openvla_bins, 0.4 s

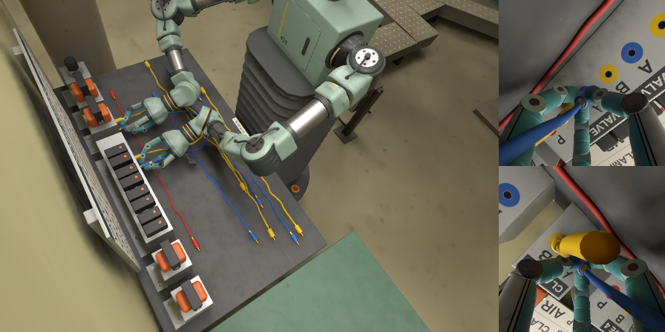R -414 -133 1045, -86 50 -3, 50 86 -4, 10, tips 0 -12 146, 11 7 145, -12 7 146. L -328 -7 994, -79 60 -7, 53 63 -58, 9, tips 0 13 146, 10 -6 146, -12 -7 147. Base. Camera 962, 15 -47 -87

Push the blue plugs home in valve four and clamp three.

122 131 123 128 128 128 20 128 131 125 125 126 124 131 125 124 122 130 124 128 128 128 11 128 128 128 128 128 128 128 128 128 128 128 128
